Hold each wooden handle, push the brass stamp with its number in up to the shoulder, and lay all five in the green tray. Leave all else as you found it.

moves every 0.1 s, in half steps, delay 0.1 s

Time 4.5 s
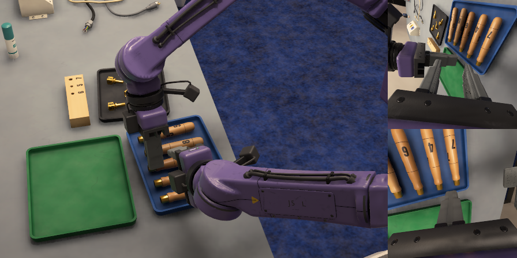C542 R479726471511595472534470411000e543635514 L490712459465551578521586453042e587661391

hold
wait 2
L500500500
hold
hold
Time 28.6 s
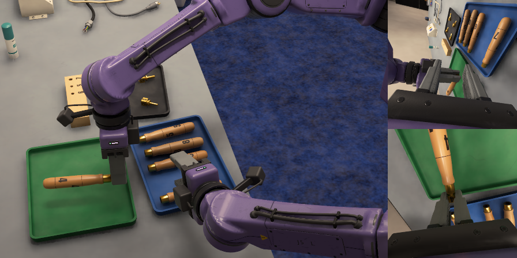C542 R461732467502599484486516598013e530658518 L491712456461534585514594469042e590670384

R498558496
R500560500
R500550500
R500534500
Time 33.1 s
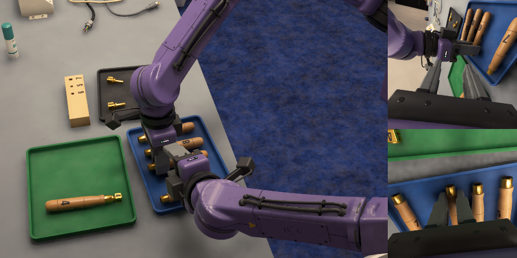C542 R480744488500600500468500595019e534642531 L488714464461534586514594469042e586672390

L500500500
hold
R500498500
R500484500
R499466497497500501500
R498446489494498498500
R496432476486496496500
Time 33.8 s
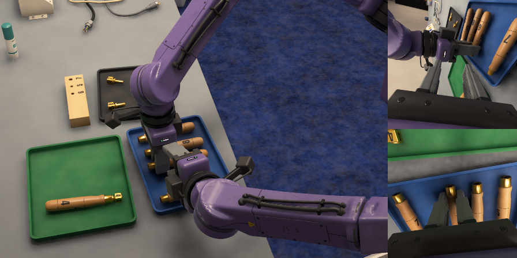C542 R480743488500600500468500595019e535641532 L487714464461534585514594469042e585672391

R492430461475494491500
R488432448465494487500
R485438438459492483500
R485442431454492483500
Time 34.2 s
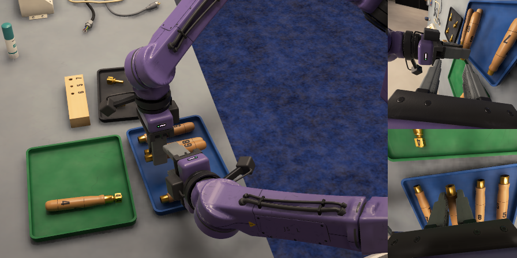C542 R479733483503599490466511593019e535640536 L488714464461534585514594469042e585672391

R483444430452490481500
R485448431454492483500
R487454439460492484500
R489462450466494486500
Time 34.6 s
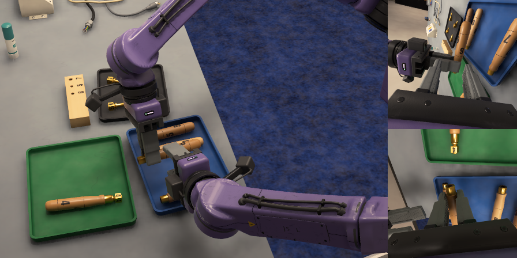C542 R477724473514594468463535586019e532646539 L488714464461534585514594469042e585672391

R493474470478496490500
R496486483
hold
hold
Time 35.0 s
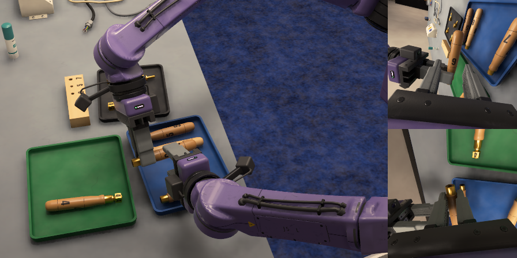C542 R475719466520587455464549579019e530651539 L487714464461534585514594469042e585672391

hold
L496504507
L491508513501500498500
L486512526
L482516536
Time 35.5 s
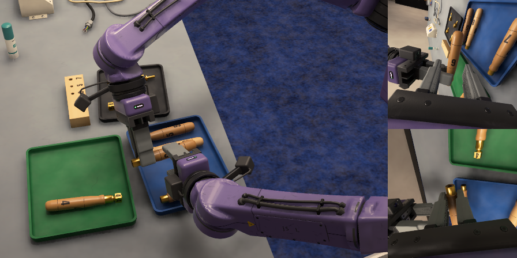C542 R475719466521587454464550579019e530651539 L487714464461534585514594469042e585673391

L480516542
L480516542
L483514537500498500500
L488512530
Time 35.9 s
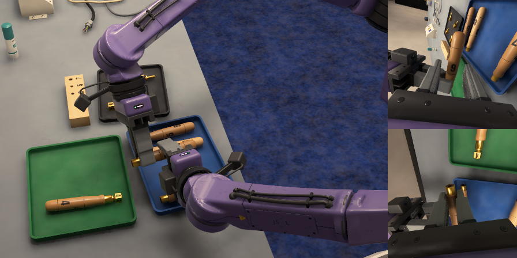C542 R475719466520587454464550579019e530651539 L484717470462534586515594469042e582675397

L492508521
L495504511
hold
hold
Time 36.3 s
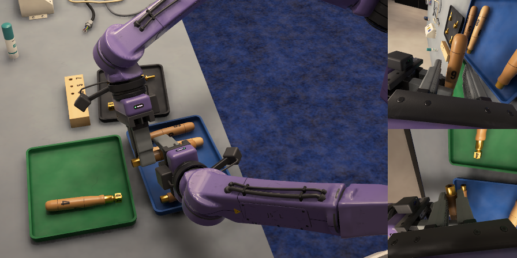C542 R475719466520587454464550579019e530651539 L482718474461534586515594469042e581677401

hold
L500500500500500500460
L500500500500500500460
L500498500500500500478
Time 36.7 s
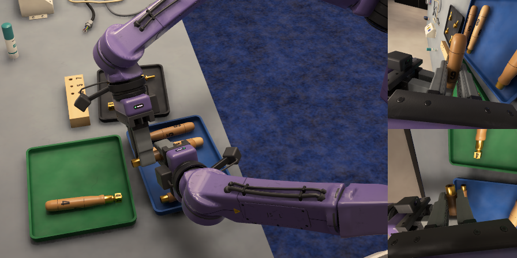C542 R475719466520587454464550579019e530651539 L482719474461534585515594469021e581677402

hold
R503500499500500500515
hold
hold
R500500500
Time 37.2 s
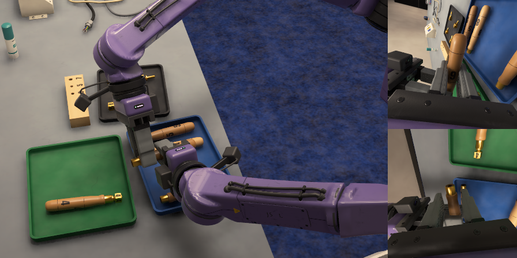C542 R475719466520587454464550579034e530651539 L482718474461534585515594469021e581677402

R498494503
R496484510
R492472523
R488462545504500500500
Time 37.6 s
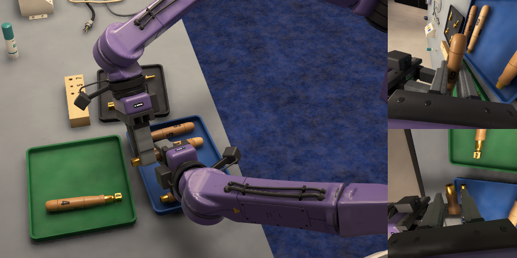C542 R475718467520587454464550579034e530651539 L482718474461534585515594469021e581677402

R486468574508502503492 L510500506502504501500
R484484604513504506500 L526500522505512503500
R484506630517504506500 L550498541508522505500
R483522646521504508500 L571496560513534506500
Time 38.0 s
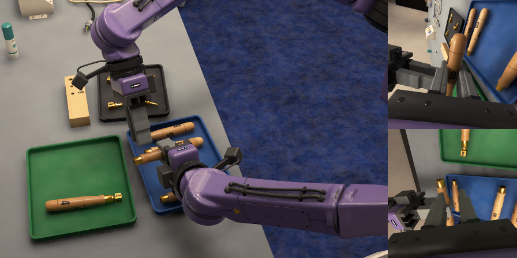C542 R473714478518589458464546581026e532648544 L484719476463533587514594470021e581677401

R483532653522504510500 L583496567513538506500
R485536657524506511500 L578496564514536504500
R485538657525506509500 L561496549510528504500
R487538658525506509500 L538498529506518502500
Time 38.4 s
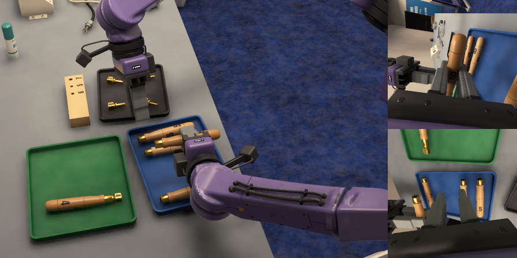C542 R470718501513594467464535587026e535646555 L495718485478526594506596474021e581680401

R485540657525506509500
R485540657525504509500
R484540658525506509500
R486540659526506507500
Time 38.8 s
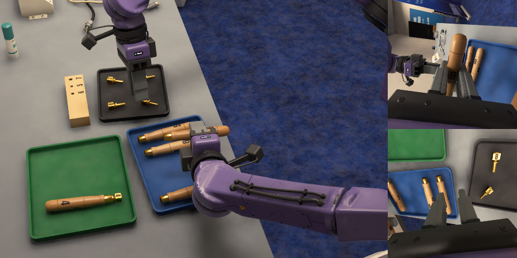C542 R468724524507597479466522591026e538646564 L499718488484525596504597476021e581681401

R487540658526506507500
R486540655526506507500
R488536642523504508500
R488530623521504508500
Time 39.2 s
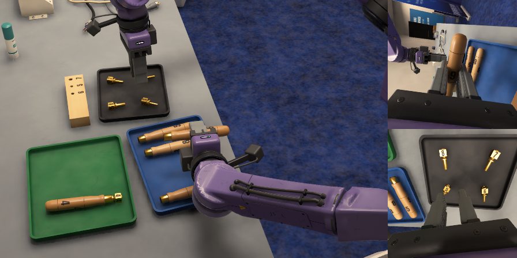C542 R466731548503600491468509594026e541648571 L499718488484525596504597476021e581681401

R491520589516502505500
R494512553
hold
hold
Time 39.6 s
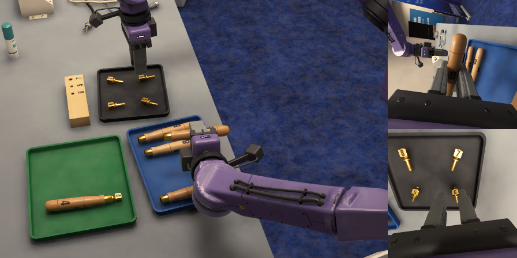C542 R464734562500600499469501595026e542650574 L499718488484525596504597476021e581681401

hold
hold
R500510500
R500522500
R499538502
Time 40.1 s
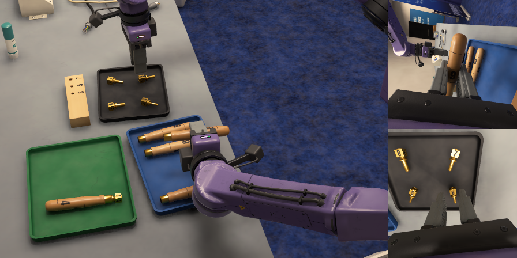C542 R464735562500600500469500595026e542650574 L499718488484525596504597476021e581681401

R499550502
R499552502
R501546503
R499530502
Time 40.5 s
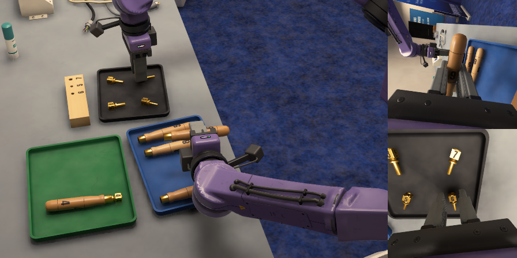C542 R464742563500600500469500595026e540653574 L499718488484525596504597476021e581681401

hold
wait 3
R500500500500500500474
hold
hold
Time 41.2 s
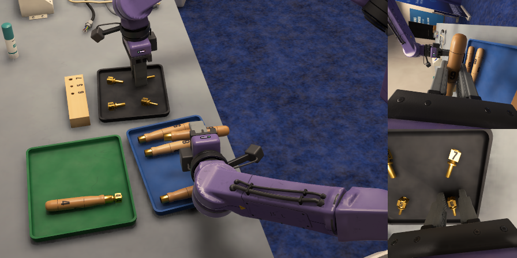C542 R464745563500600500469500595026e539655573 L499718488484525596504597476021e581681401

hold
R503498499
hold
hold
hold
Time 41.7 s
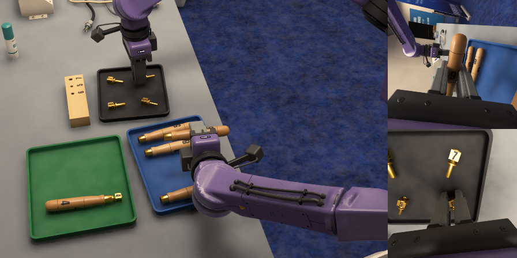C542 R464745563500600500469500595013e540655573 L499718488484525596504597476021e581681401

R500490500
R499474497
R500454486500502500500
R502440463502502501500
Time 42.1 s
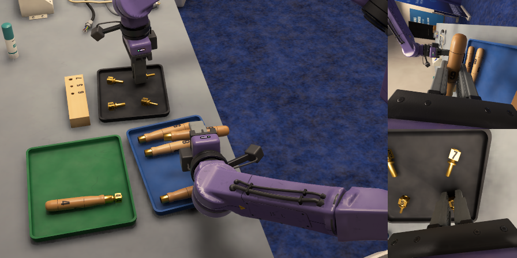C542 R464743563500600500469500595013e540654573 L499718488484525596504597476021e581681401

R503438433502504501500
R504446398504504500500
R503454373503506499500
R503462355503508499500
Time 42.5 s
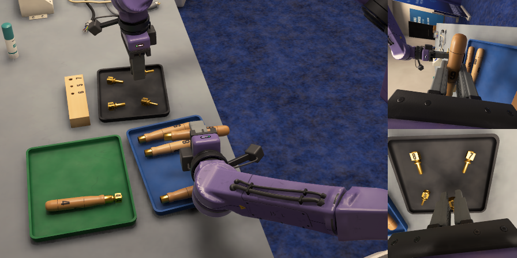C542 R464734553499600501471499596013e541649571 L499718488484525596504597476021e581681401

R504466348502508501500
R504468346503508502500
R505468344503508502500
R505468344503508502500
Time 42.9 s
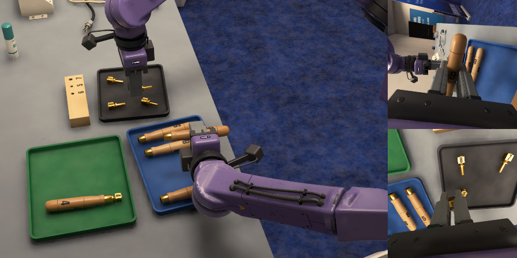C542 R464729530499600503475497597013e538643559 L499718488484525596504597476021e581681401

R505470344502508501500
R505470344503506499500
R505470347503508499500
R507468345503506499500
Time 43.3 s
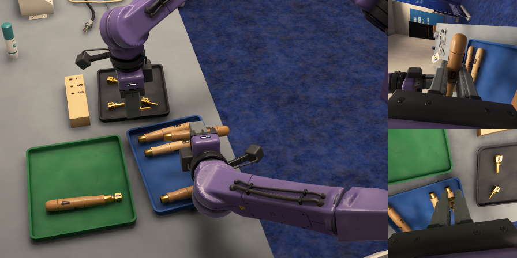C542 R465724507499600505479495598013e535641544 L499718488484525596504597476021e581681401

R512472356503506502500
R519474374502506501500
R530480405
R537486443500504500500
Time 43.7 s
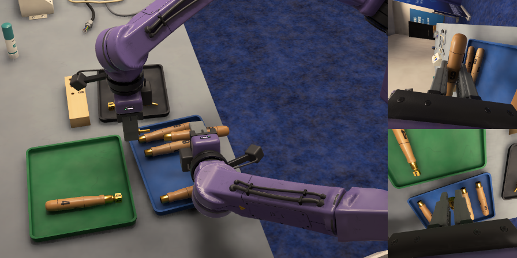C542 R467720485499600507482493598013e535642528 L499718488484524596504597476021e581681401

R534492472
R525496490
R514500497500500500500
hold
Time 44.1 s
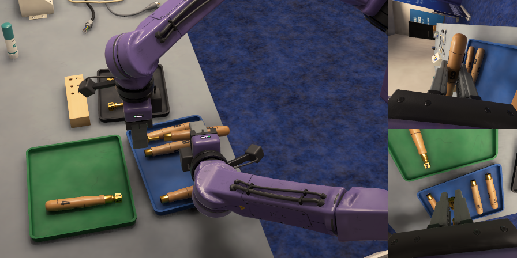C542 R471719480499600506484493598013e536640524 L499718488484525596504597476021e581681401

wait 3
R502498501
R504498500
R509496501
R513498501
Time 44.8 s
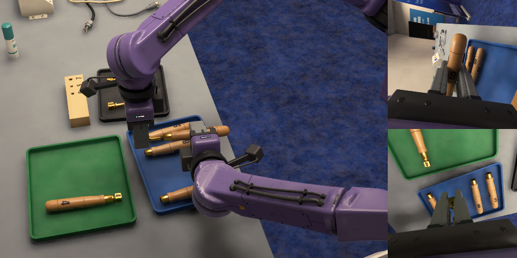C542 R472719480499600507484493598013e537639525 L499718488484525596504597476021e581681401

R515498502
R515498502 L497500501
R515498502 L491500499
R517500504 L487500499
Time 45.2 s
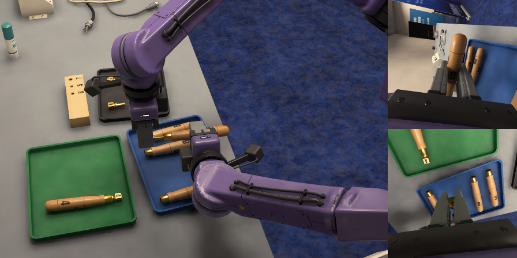C542 R474718480499600507484493598013e538637526 L499718488484525596504597476021e581681401

R517500504498500499500 L484500499504500500500
R519500500486500496500 L484498499515500502500
R519500500475500494500 L485496498527498503500
R515500498465500492500 L485494498536498504500
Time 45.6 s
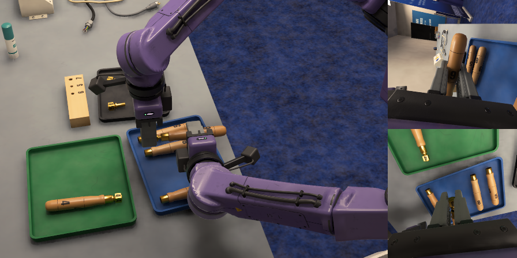C542 R476718481498600504484496599013e538636527 L497718488485521597503598479021e580683404

R514500500465500492500 L486494496536498504500
R513500499484500495500 L486496496516496501500
R512500500508500498500 L489500495492496497500
R512500500529500499500 L490502494470496495500
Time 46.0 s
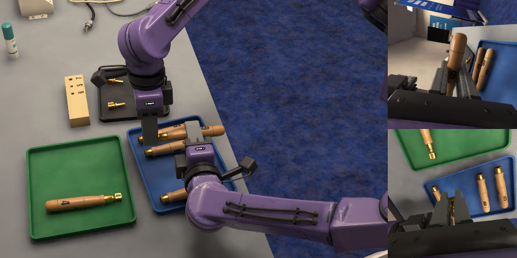C542 R476718481500599489484511598013e538635537 L496717488485506599501600494021e581691407

R513500499537500502500 L489504491464496493500
R513500499529500502500 L489504491472496496500
L490502494482496498500
R506502502508500498500 L493500496
